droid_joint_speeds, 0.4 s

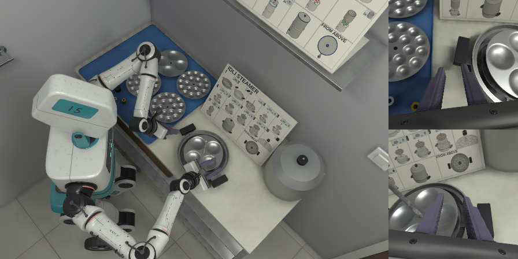R joints 104 43 -110 112 -131 31 81, 584 -35 960, 64 55 -54, 43 -84 -34, 38. L joints 118 25 -109 136 -104 97 156, 402 159 936, 55 31 -77, 68 -70 20, 32. Torso joints 289. Base. Camera 368 -603 2394, 8 46 -88, 100 -6 6

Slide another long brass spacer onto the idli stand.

[0.00, 0.00, 0.00, 0.00, 0.00, 0.00, 0.00, 0.70, -0.07, 0.10, 0.18, 0.07, 0.64, 0.04, 0.22, 0.75, -0.001, 0.000, 0.000, 0.000]
